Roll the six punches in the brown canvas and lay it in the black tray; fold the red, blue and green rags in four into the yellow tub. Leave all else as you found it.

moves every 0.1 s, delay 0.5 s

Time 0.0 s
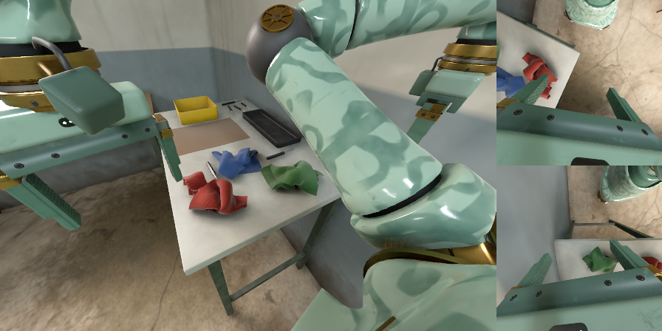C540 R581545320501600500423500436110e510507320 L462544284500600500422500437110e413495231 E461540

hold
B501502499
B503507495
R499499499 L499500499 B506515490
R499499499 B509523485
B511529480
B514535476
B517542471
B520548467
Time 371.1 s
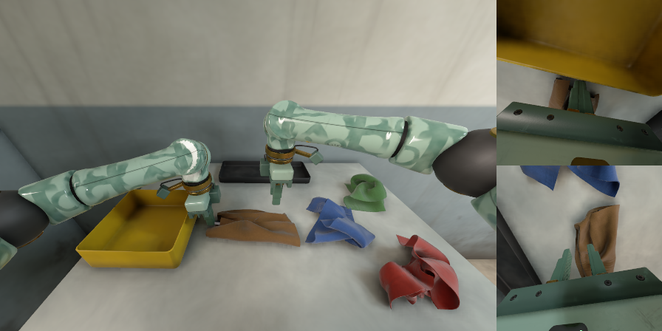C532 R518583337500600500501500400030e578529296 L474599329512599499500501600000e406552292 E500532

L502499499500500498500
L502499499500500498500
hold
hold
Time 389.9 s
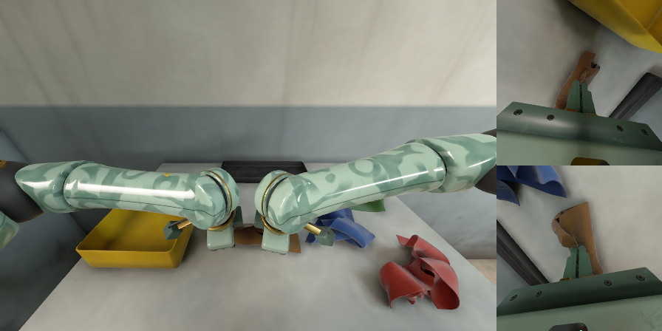C532 R515594316503591540479540411002e584527294 L487594318503591541486460591002e412541295 E500532

R499499494501500499500 L500500494502500500500
R500500494502500499500 L499500494
R500500494502500500500 L499500494501500500500
R500500494 L500500494501500500500
R499501494501500500500 L500501494502500500500
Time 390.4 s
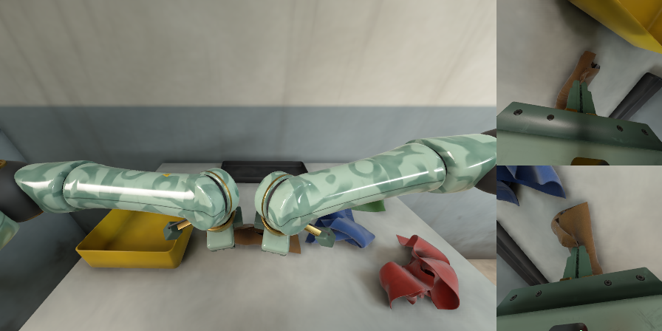C532 R515594316503591541479540411002e584527294 L487594317503591541486460590002e412541295 E500532

R499501494502500500500 L500501494
R499501494502500500500 L500501494502500500500
R500501494502500500500 L500501494
R500502494 L500502494501500500500
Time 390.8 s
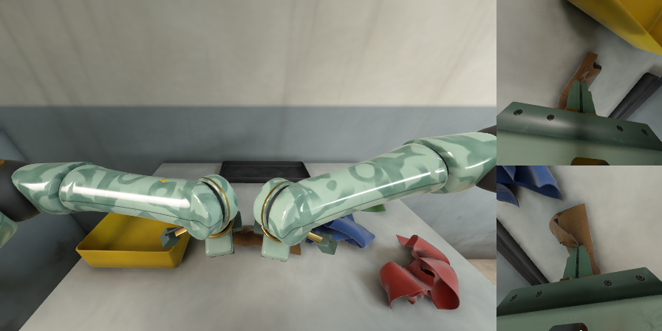C532 R515594314503590543479543412002e583526294 L486594315503590543486458590002e412540295 E500532

R500501495501500500500 L499501495501500500500
R500501496 L499501496501500500500
R500500497501500500500 L500500498501500500500
L500500499
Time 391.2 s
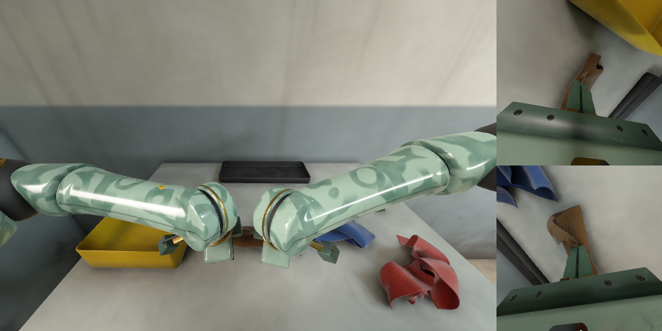C532 R514595312503589545479544413002e582525294 L486594313503589545486456589002e412540295 E500532

hold
hold
hold
R500500499500500500514 L500499499500500500514
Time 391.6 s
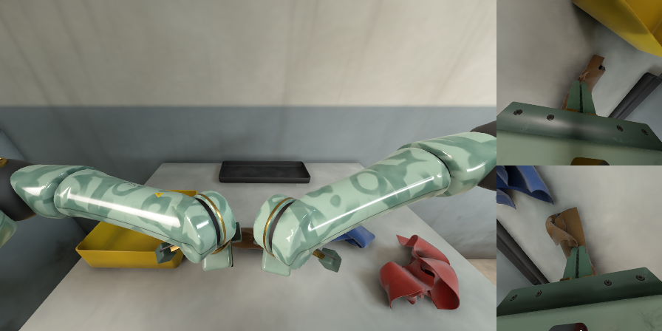C532 R514596310503589546479546414002e581525294 L486595311504588547486454588002e412540295 E500532

hold
hold
R500499500
hold
hold
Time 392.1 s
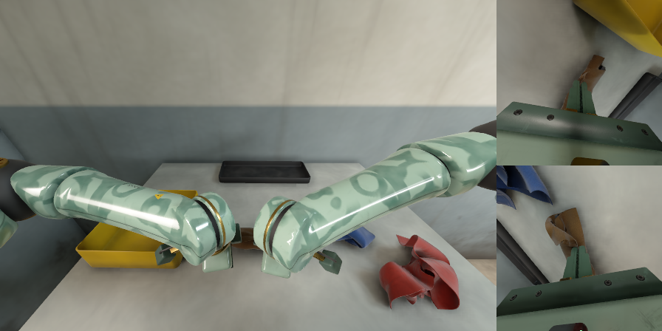C532 R514596309503588547479546414002e581525294 L486595311504588547486454588002e413540295 E500532

hold
hold
hold
hold
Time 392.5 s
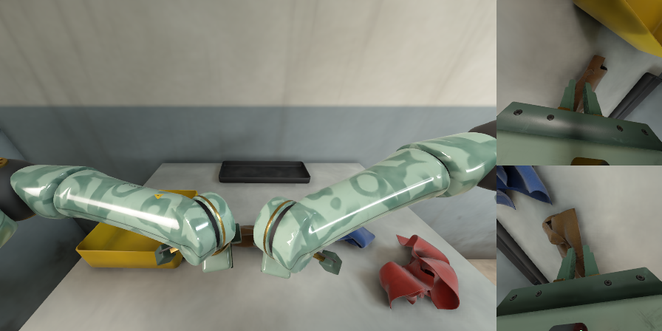C532 R514596309503588547479546414016e581525294 L486595311504588547486454588016e413540295 E500532

R500500496 L500500496
R500500493 L500500492
R500499489499500500500 L500499489499500501500
R500497487498500500504 L500497488498501501504
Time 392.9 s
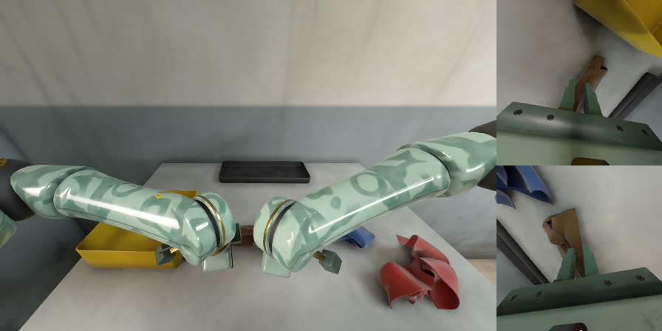C532 R514596309503588547479546414016e581525294 L486595311504588547486454588016e413540295 E500532

R501492491495499500500 L499492491495503502500
R501487495492498501505 L498487495493503503503
R502484497491497501500 L499484498492504503500
R502485498491497501507 L499485498491504503506
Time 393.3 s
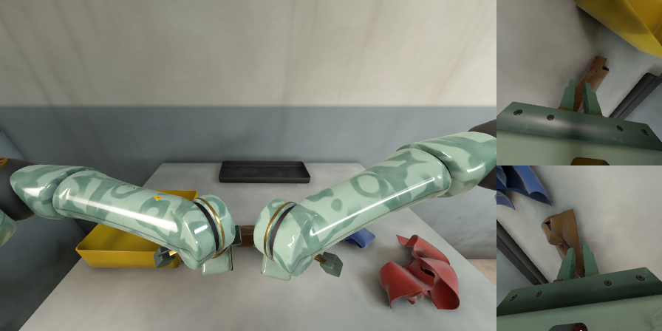C532 R514596308503588547479546414016e581525294 L486595309504588547486454588016e413539295 E500532

R504488501492498500500 L498488501491504503500
R506491505492498500509 L497491505491504503509
R508493508491498500500 L496494509491504502500
R509495510491498500509 L496496511491504501509
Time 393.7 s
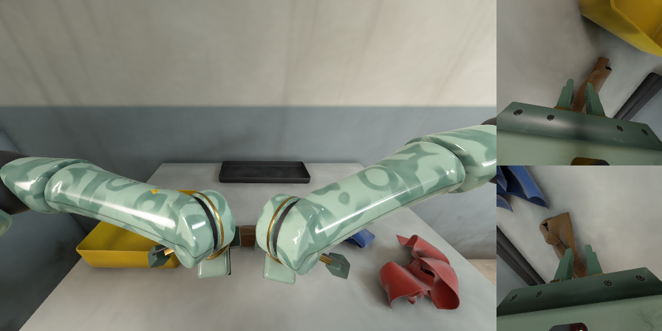C532 R515593304502591540480540410023e583522293 L486592306502591541490459591023e413536295 E500532

R509496511491498500500 L496497513491504500500
R509497511491498499509 L496497513491503500510e499508501
R509497511491498499500 L496497513491503501500
R509496511492499499506 L495497512492504501506
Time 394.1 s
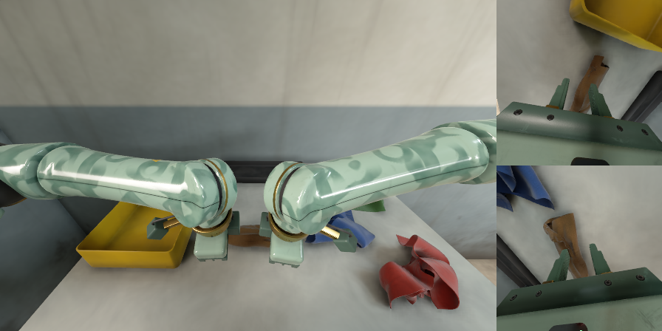C532 R516588305500596529484528405039e588521291 L485587307500596528497472596038e412532294 E500532

R509496510492499500500 L496497511493504500500
R507496508493499500503 L497497510493503500503
R505497506495499500500 L498498507495502501500
R503498504497499499500 L498498504497501501500
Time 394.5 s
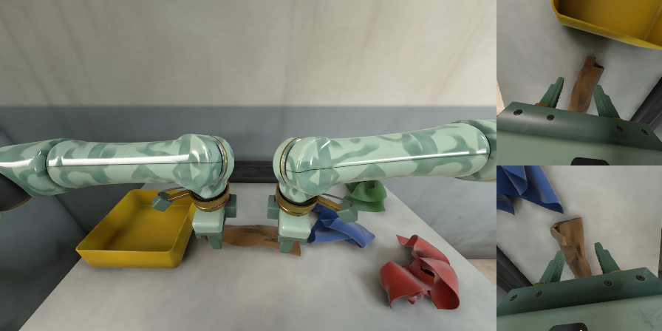C532 R520586310500599515487515402057e592524290 L483586312501599515503485599057e411535294 E500532

R502499501 L499499501499501500500
L500499500
hold
hold
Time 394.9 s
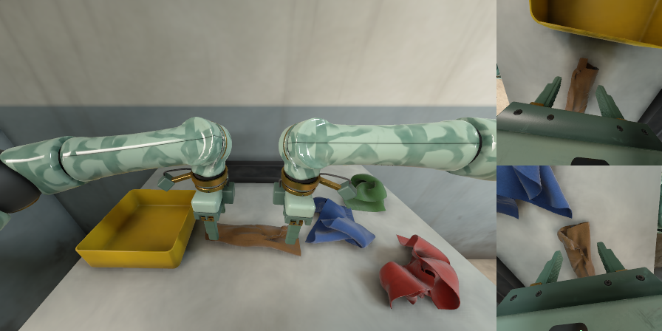C532 R524584314500600502489502401066e593525290 L481584317501600503509497600066e412536294 E500532

hold
hold
hold
R500502500500500500503 L500502500500499500500
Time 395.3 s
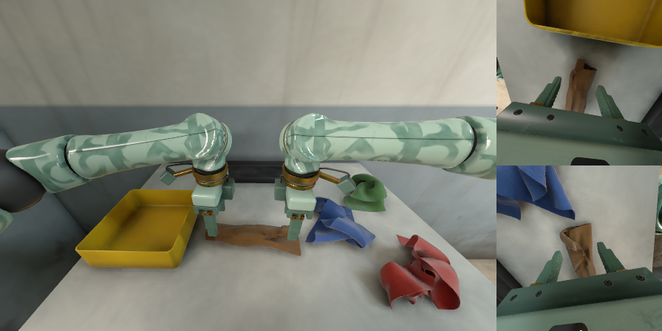C532 R525584315500600500490500401066e592525290 L481584318500600500510500599066e413536294 E500532

R500505500500499500509 L500505501500499500505
R500509501 L501509502500499500500
R501512502501498500507 L502512502500498500506
R501516502 L502515503500498500500
